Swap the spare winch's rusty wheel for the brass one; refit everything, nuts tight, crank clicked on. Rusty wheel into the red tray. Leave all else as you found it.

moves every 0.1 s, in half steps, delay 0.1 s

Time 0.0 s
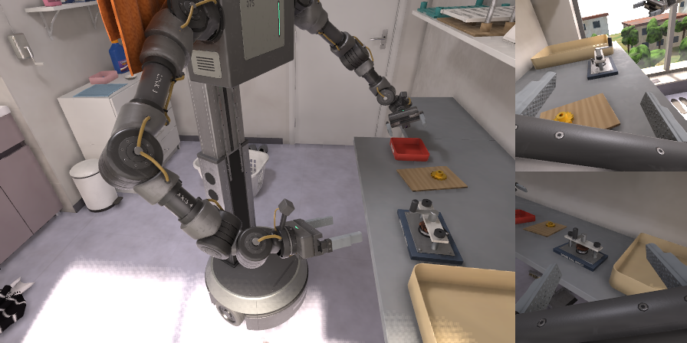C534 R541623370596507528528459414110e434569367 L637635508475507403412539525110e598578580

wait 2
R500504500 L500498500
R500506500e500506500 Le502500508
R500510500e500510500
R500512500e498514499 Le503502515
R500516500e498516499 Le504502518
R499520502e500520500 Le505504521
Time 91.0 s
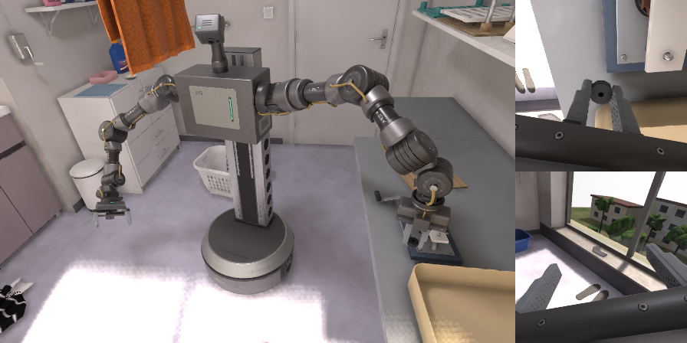C534 R339701466548507412422459454110e314647571 L592658384500600500583500444025e566568444

L463554489499584502500
L470544493499566502500
L484534496499538502500
L494526499
L500516500498502499500
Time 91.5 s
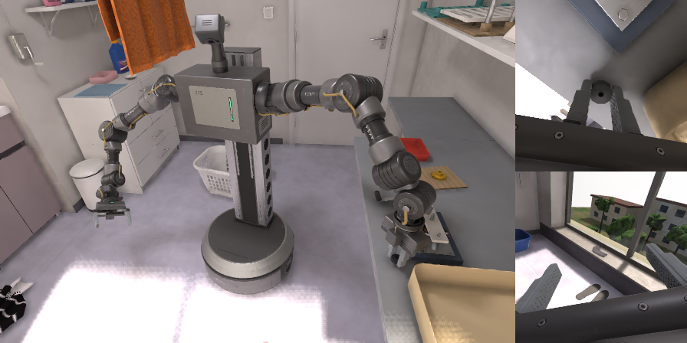C534 R339701466548507412422459454110e314647571 L583670382500600500534500406025e561571439

hold
hold
hold
L500502500502498501527
hold
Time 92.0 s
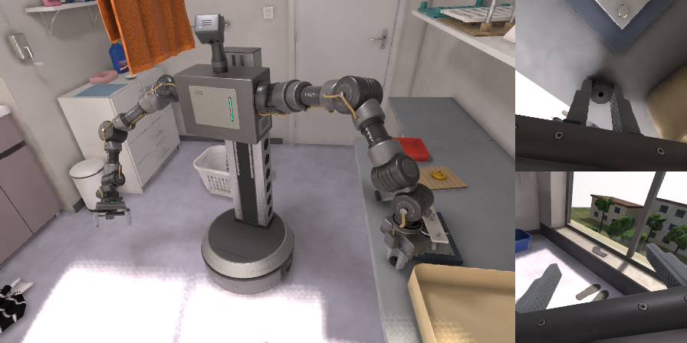C534 R339701466548507412422459454110e314647570 L583672382500600500533500405025e561571439

L500502500500500500500
hold
hold
hold
L500496500
L501484498
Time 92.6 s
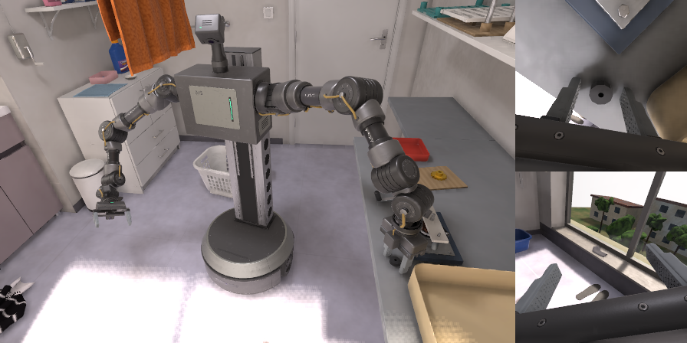C534 R339701466548507412422459454110e314647571 L583672382500600500533500405052e561572439

L502468501498504499500
L512452507488530501500
L524442515475560500500
L535434524464586499500
L540430526456596492500
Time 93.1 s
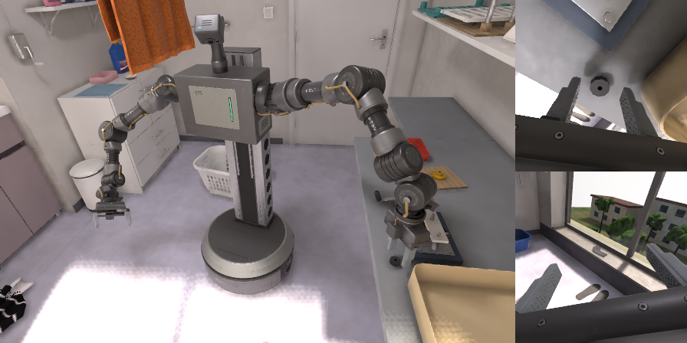C534 R339702466548507412422459454110e314647570 L585665383499600493515493401052e565564445

L545434531454602484500e553432595
L548442533452602476500e545444593
L552454538451600469500
L558464540451596464500
L564478546450590457500
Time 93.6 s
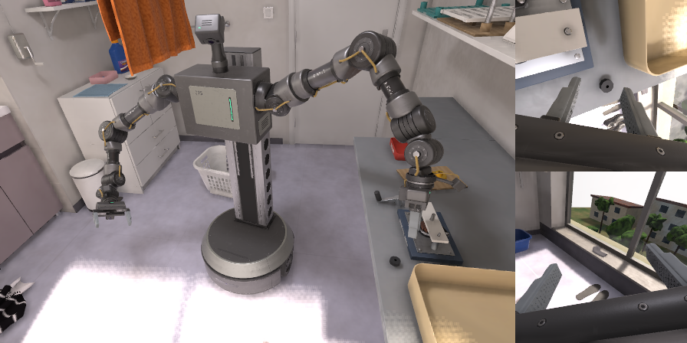C534 R339701466548507412422459454110e314647571 L596650390493591459439464430052e577549466

L568486551448588449500
L568492551449580447500e544522553
L561494547453570447500
L551498537461554454500
L534502525470540463500
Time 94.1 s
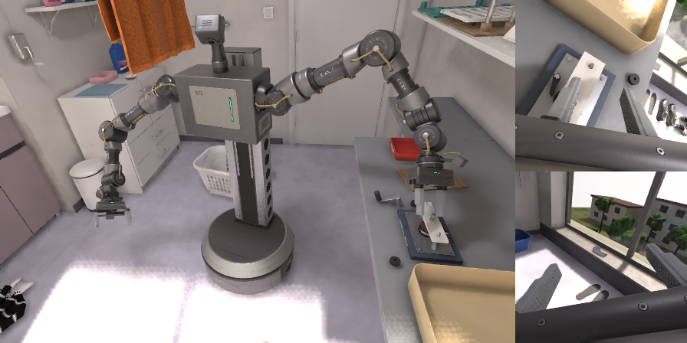C534 R339701466548507412422459454110e314647571 L611646401487572432402482500052e588552481

L519502515482522479500
hold
hold
hold
L498516499500500500500
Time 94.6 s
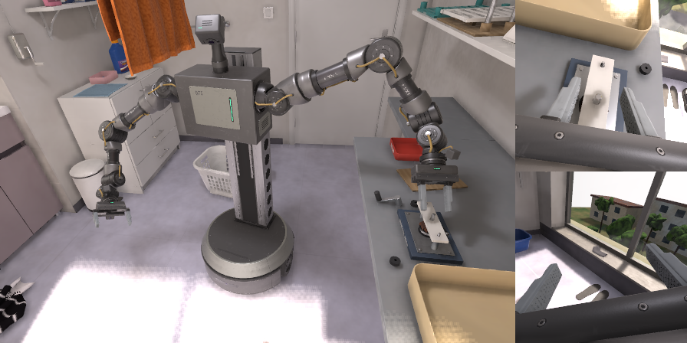C534 R339701466548507412422459454110e314647571 L616646404485564425402500519052e592556484

L501530498
L501538498
L501534498
L499528502
L497524501
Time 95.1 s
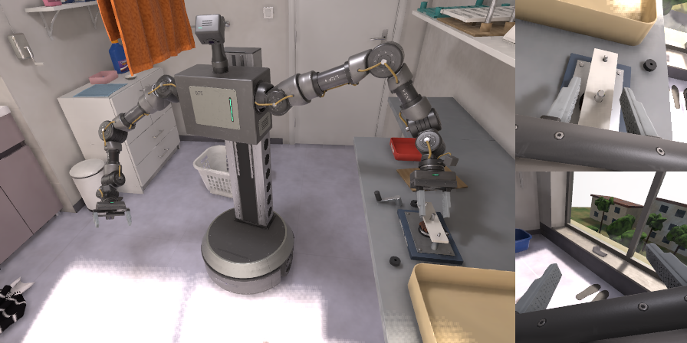C534 R340701466548507412422459454110e314647571 L616652404485564425402500519052e594560483

L500516500
hold
hold
hold
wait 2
L500500500500500500460
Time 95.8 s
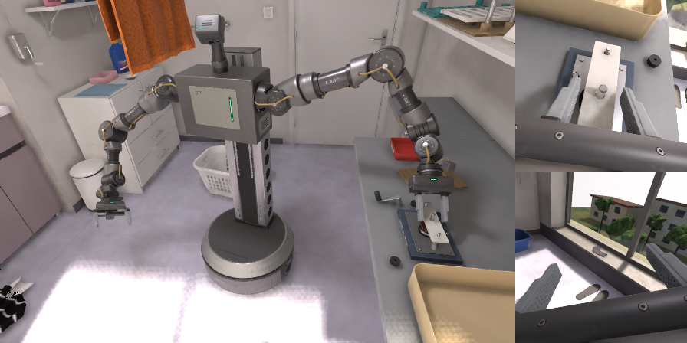C534 R339701466548507412422459454110e314647571 L616656404485564425402500519052e595563482

L500500500500500500460
L499498502500500500460
L499498502500500500490
L500490500500500500490
L500474500500500500490
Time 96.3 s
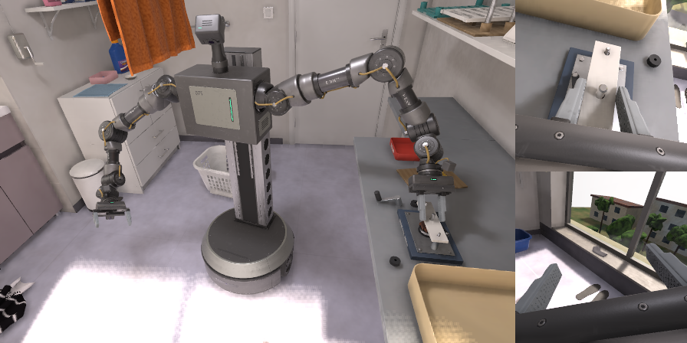C534 R339701466548507412422459454110e314647571 L616656404485564425402500519040e595563482

L500458500
L499450502
L485456503
L465470506
L437490511
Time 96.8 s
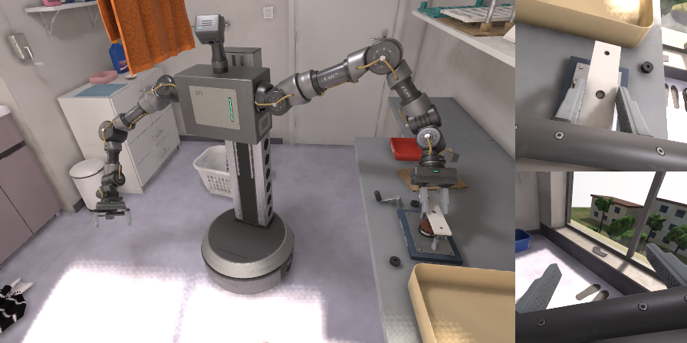C534 R339701466548507412422459454110e314647571 L615648404486564425402500519040e592557484

L416506516
L408530518e484484484
L416556516
L430576512
L442586510
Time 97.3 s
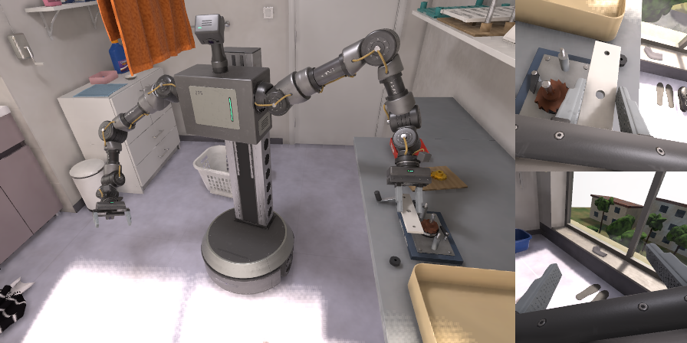C534 R339701466548507412422459454110e314647571 L597651408486564425402500519040e588551482

L453578511
L463564509
L474546506
L485534503
L495522502
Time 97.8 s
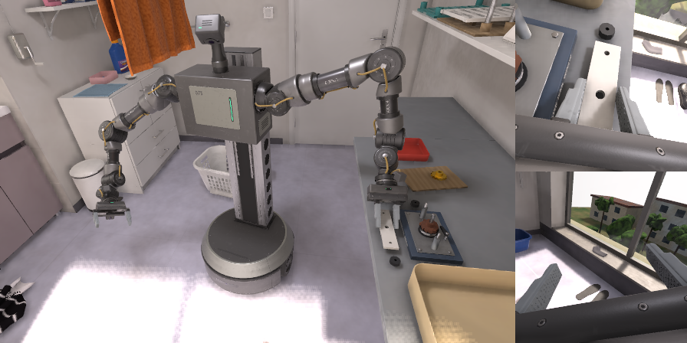C534 R339701466548507412422459454110e314647571 L587668410485564425402500519040e593563478

L500512500
hold
hold
hold
L502500501500500500512
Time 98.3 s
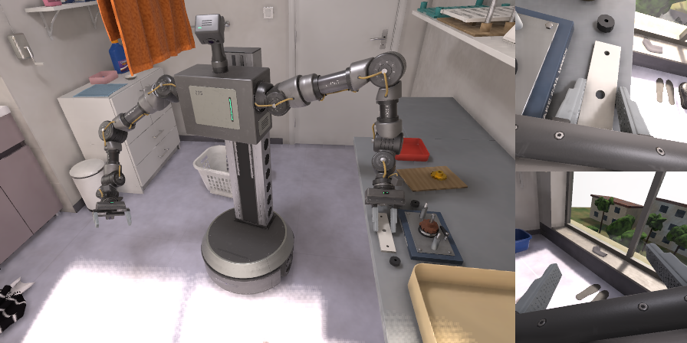C534 R339701466548507412422459454110e314647571 L586671410485564425402500519040e594566478

hold
hold
L500500500
hold
L498490499
L503478499500496500500
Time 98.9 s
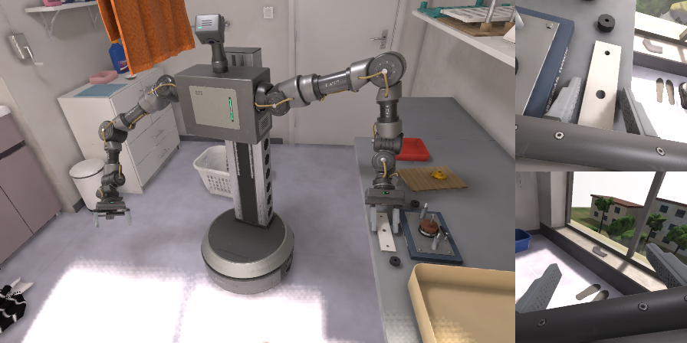C534 R339701466548507412422459454110e314647571 L586671410485564425402500519052e594566478

L522450498503480499500
L543428496504462500500
L562406495503444499500e449402506
L574404494500436500500e438404501
L590424494496434498500
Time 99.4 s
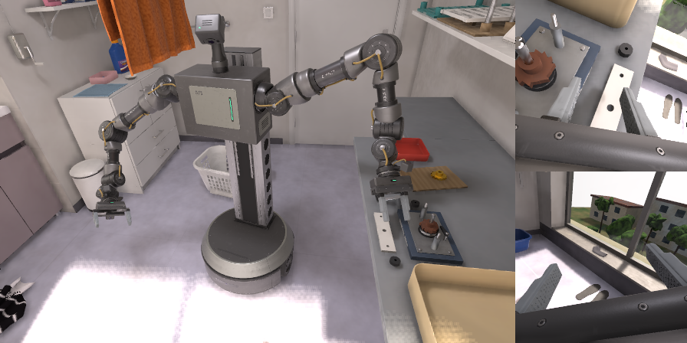C534 R339701466548507412422459454110e314647571 L595656409505566425400500493052e589553480

L600452493495438497500
L591482492495450497500
L573498496495462497500
L539504499496480498500
L515502501
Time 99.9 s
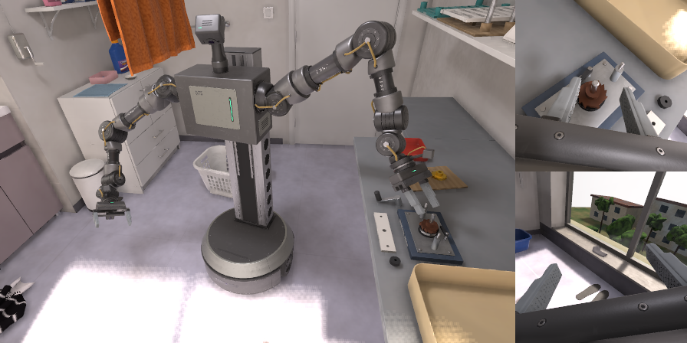C534 R340701466548507412422459454110e314647571 L614648407537562431412500453052e581544477

L502500501500498500500
L500500500
hold
hold
L506514489500500500486
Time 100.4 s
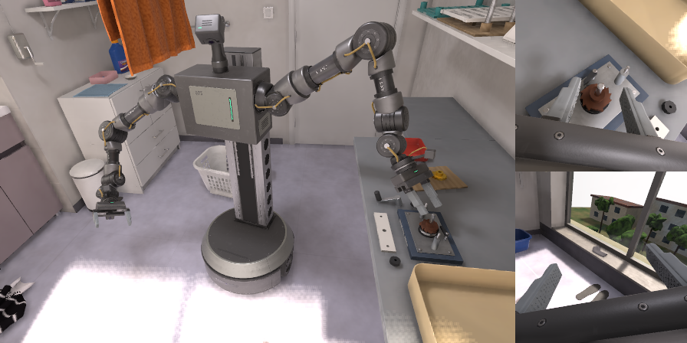C534 R339701466548507412422459454110e314647571 L615648407538562432413500451052e581545476

L511530479
L511542479
L509542487e517538482
L503536495e512530486
L500530500e511526488
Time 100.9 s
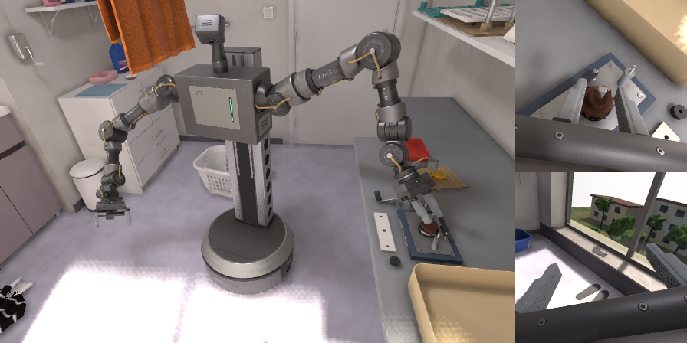C534 R340701466548507412422459454110e314647571 L617656404538562432413500451038e584551474

L497520501
hold
L500502500
hold
hold
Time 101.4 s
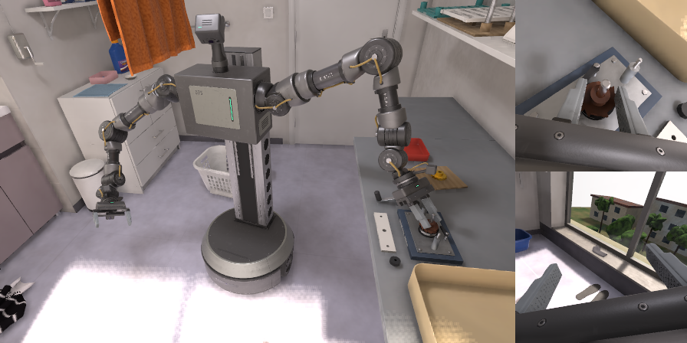C534 R339701466548507412422459454110e314647570 L617659404538562432413500451038e585554472

L500498500500500500462
hold
hold
hold
L500490500
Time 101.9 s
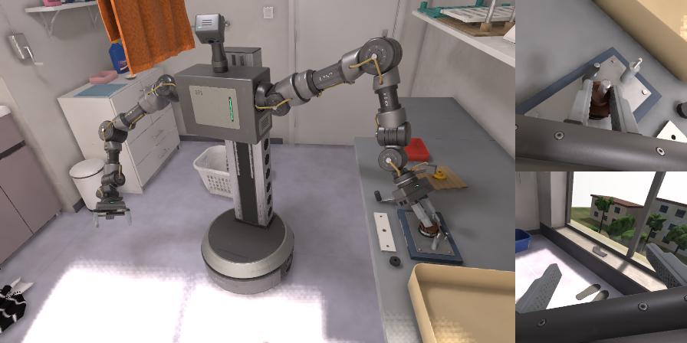C534 R339701466548507412422459454110e314647570 L617659404538562432413500451023e585554472

L500472500
L500454500
L499446502
L499444502
L500446500
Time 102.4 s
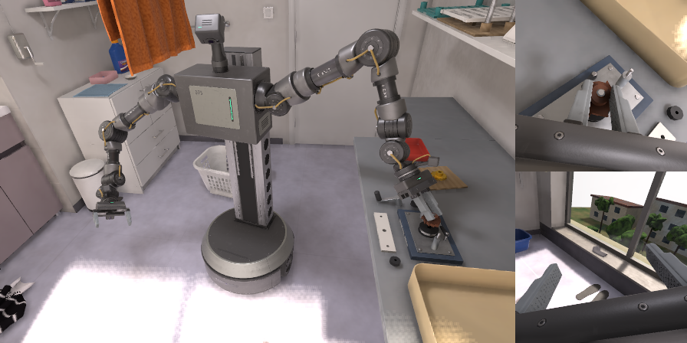C534 R339701466548507412422459454110e314647570 L617651404538562432413500451023e582549474

L506448515500496500500
L514454542501488503500
L522466576504478505500e472454526
L531480603504472505500e478460529
L536494618504470505500e487470532
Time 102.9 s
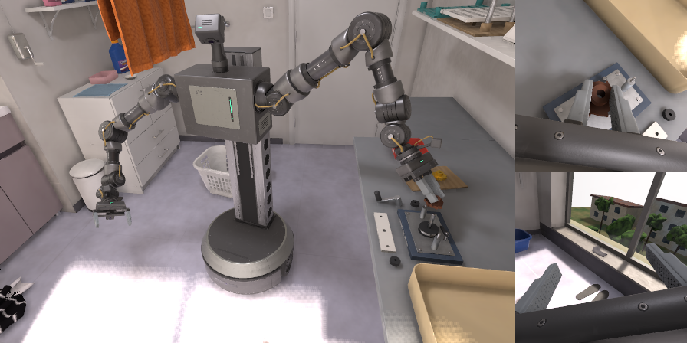C534 R340701466548507412422459454110e314647570 L620641413543564436417499444023e577539479

L540500624504470505500
L541502625504470505500
L540500624505468503500
L539500626504468502500e499484531
L537500625504468502500
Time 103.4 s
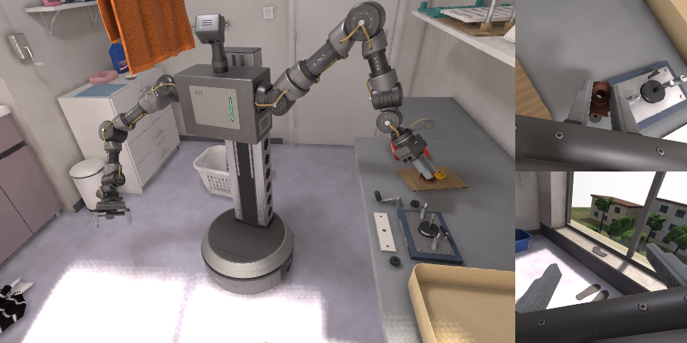C534 R340701466548507412422459454110e314647570 L629641442555568451434499425023e576533488

L539500626504468502500
L540500627502468501500
L538500627503468499500
L536500627501468498500
L537498625501468498500e508500532
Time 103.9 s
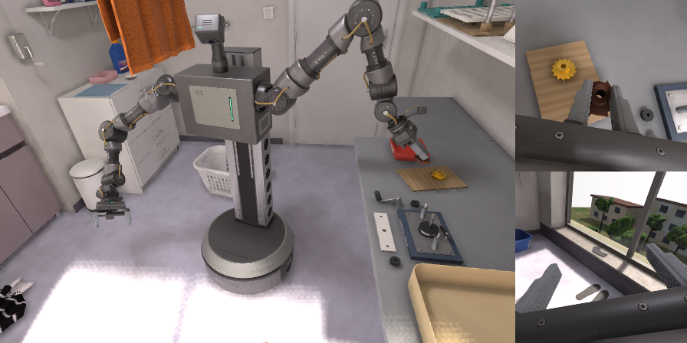C534 R339701466548507412422459454110e314647570 L639641471565569467455500411023e577531497

L537498625501470498500e511504531
L538500627502468496500e512506532
L537502625500468496500e518512535
L535514624500466496500
L534528621499466493500
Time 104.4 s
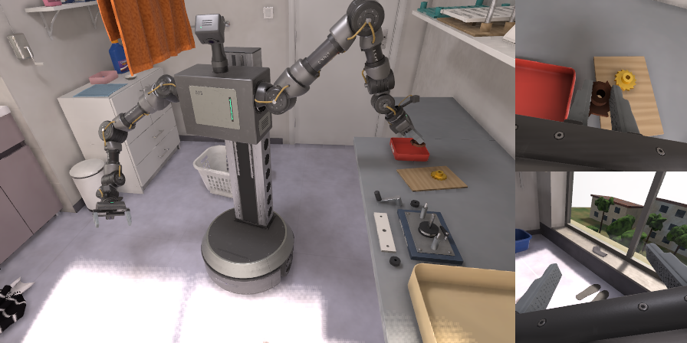C534 R339701466548507412422459454110e314647570 L648641501573567485479500402023e580532505

L533546611499468493500
L529558598499470493500
L522562576501474494500
L515556556501478494500
L508538532500486496500
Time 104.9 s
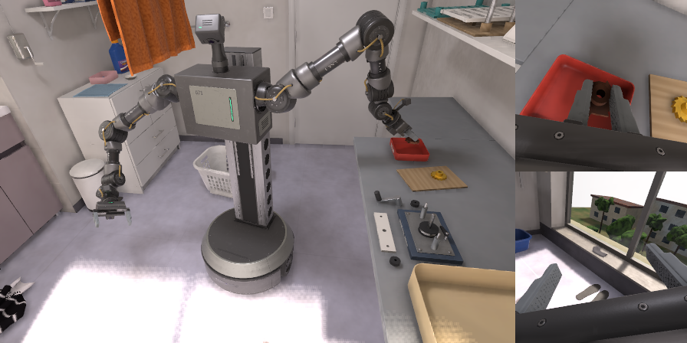C534 R340701466548507412422459454110e314647570 L655653524577563503504500400023e591543510

L503518515
hold
hold
hold
L498516499
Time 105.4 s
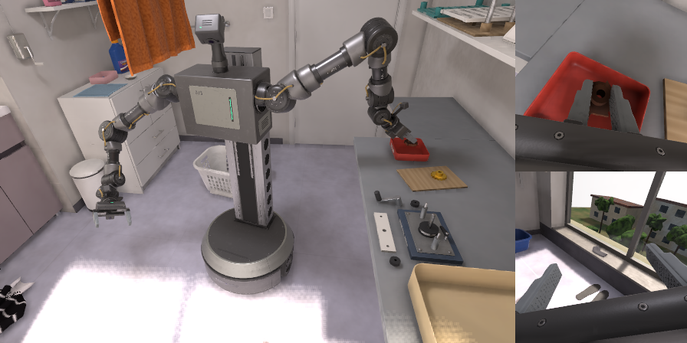C534 R339701466548507412422459454110e314647571 L656657527578562506508500400023e595549509

L500532500
L500544500
L500542500
L498536499
L498526499
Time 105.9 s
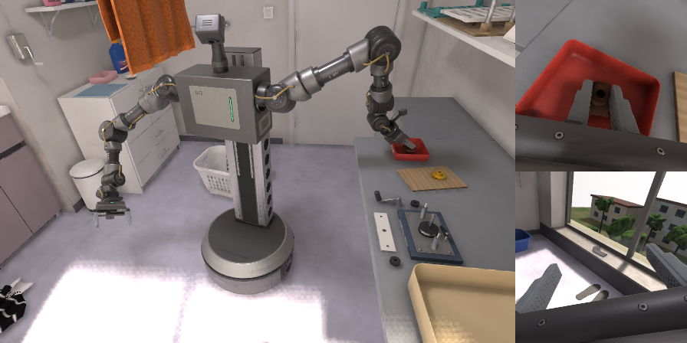C534 R340701466548507412422459454110e314647571 L656665527578562506508500400023e598555508

L500514500
L499506502
hold
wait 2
L500502500500500500515
hold
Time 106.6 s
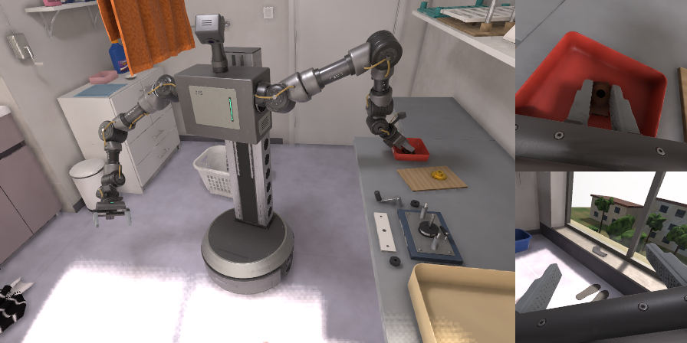C534 R339701466548507412422459454110e314647571 L656667527578562506508500400023e600559507

hold
hold
L500492500
L500478500
L501460489
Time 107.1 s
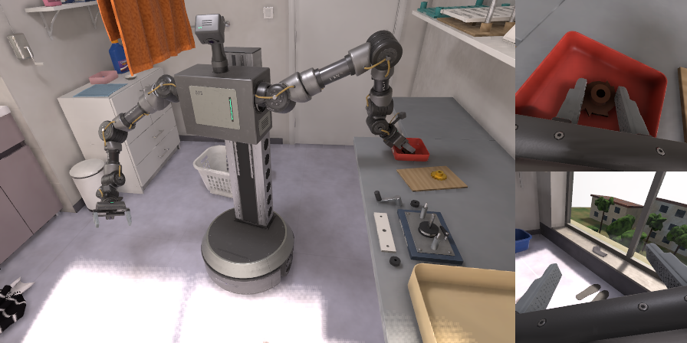C534 R340701466548507412422459454110e314647570 L656667527578562506508500400038e600559507

L504446468500504500500
L506444439500510500500
L510450414500512500500
L511466399500514500500
L514482390501514498500
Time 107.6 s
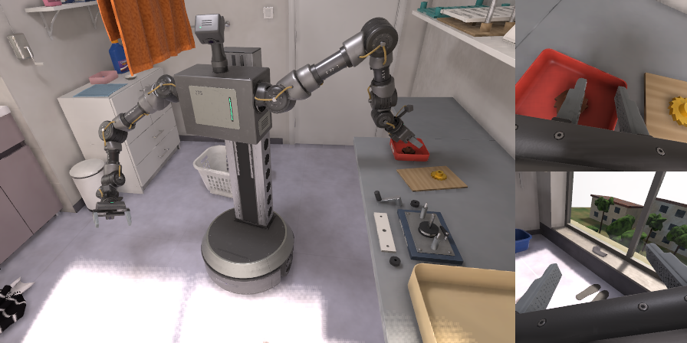C534 R339701466548507412422459454110e314647570 L657656515578562502502500400038e594548505

L513496389499514497500
L513500389499512497500
L513500393498512499500
L511498399498510499500
L508502413498510499500
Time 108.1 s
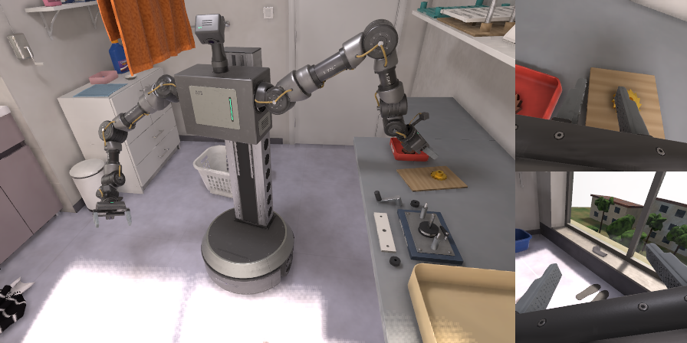C534 R339701466548507412422459454110e314647571 L660654489579561494492500400038e591547495

L507504433501508498500
L505506457
hold
hold
hold
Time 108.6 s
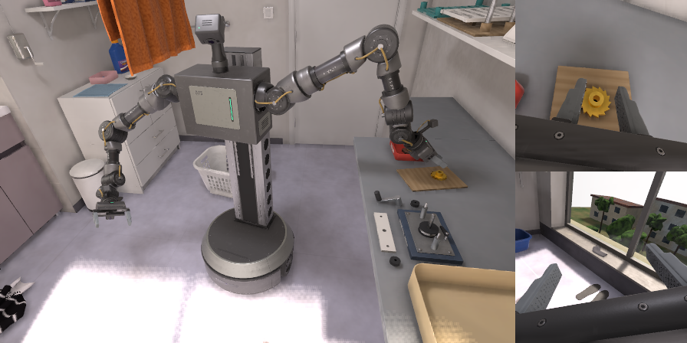C534 R339701466548507412422459454110e314647571 L661655477579560491488500401038e591549490

hold
hold
L507518499
L513534498
L513546498
L508542498
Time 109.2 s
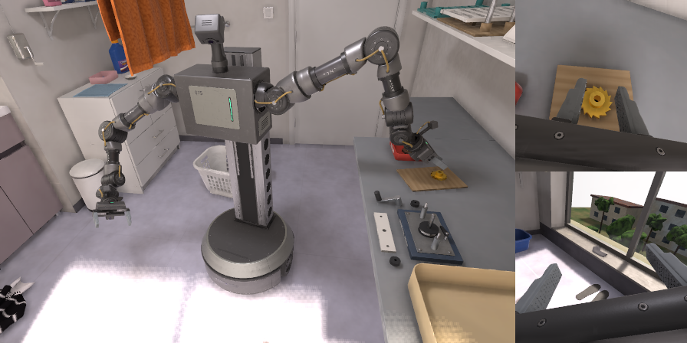C534 R339701466548507412422459454110e314647571 L662658477579560490488500401038e592552490

L503536499
L499528502
L499518502
hold
hold
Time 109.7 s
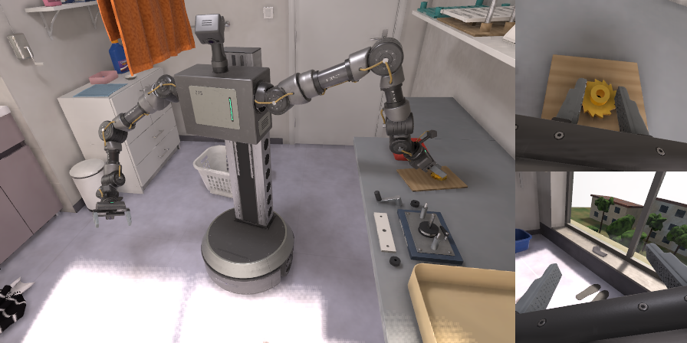C534 R339701466548507412422459454110e314647571 L663666477579560490488500401038e595559488

hold
L500498500500500500462
hold
L500500500
hold
hold
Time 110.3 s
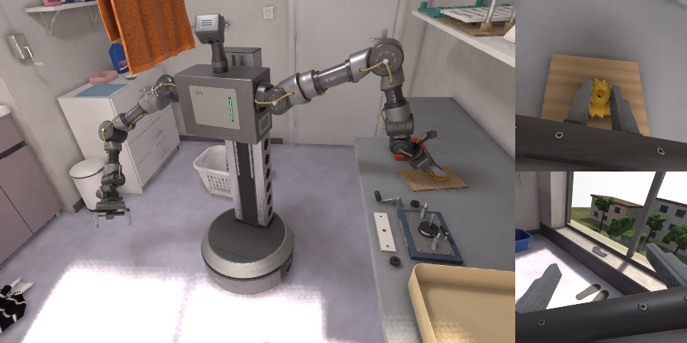C534 R339701466548507412422459454110e314647571 L663666477579560490488500401023e596559488

hold
L500498500
L500490500
L498478499500502500500
L492460486500508500500
L480444469501516503500
L468430446501524503500
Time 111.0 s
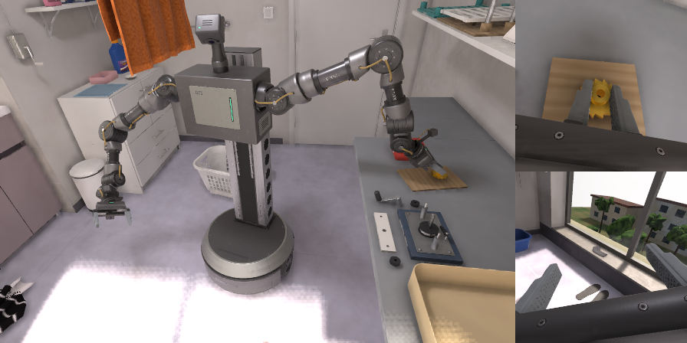C534 R340701466548507412422459454110e314647571 L662663477579561489486500401023e594556489

L459424432500528504500
L452428417500532504500
L445440409500534504500
L439458399501534503500
L436472395501534503500
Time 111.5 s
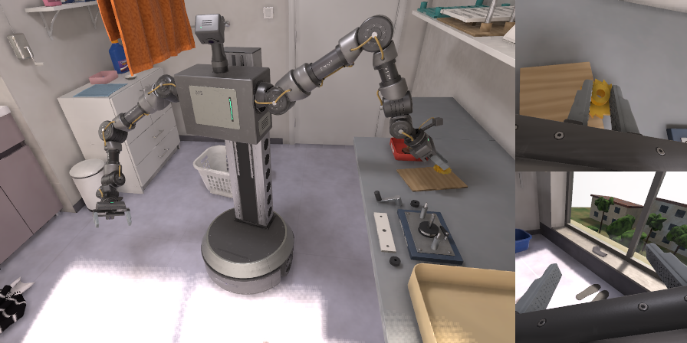C534 R339701466548507412422459454110e314647571 L653647461572563473464500407023e586541492

L436486392500534500500
L436494392498532499500
L435498394498532499500
L434498391498532499500
L435498394498532499500e497512471
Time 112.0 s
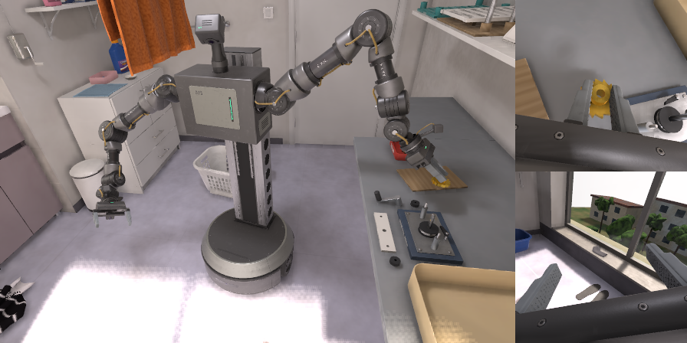C534 R339701466548507412422459454110e314647571 L637643435562564454441500419023e583539489

L433498393496530498500e498514467
L436498399496530498500e498516470
L441498407496528498500
L453502427496522498500
L465502447496516498500
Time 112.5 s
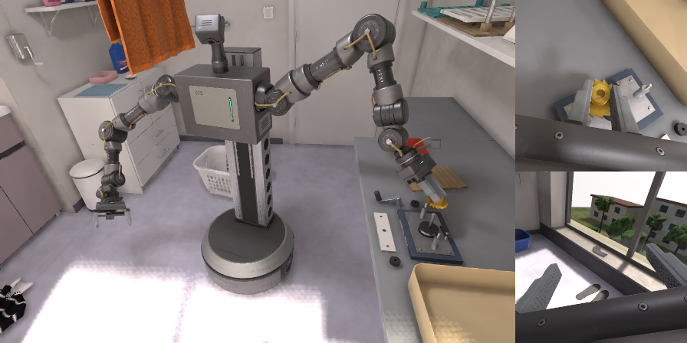C534 R339701466548507412422459454110e314647571 L622643411550562440423500436023e582542482

L481502472
hold
L498498499500502500500
L499498502
hold
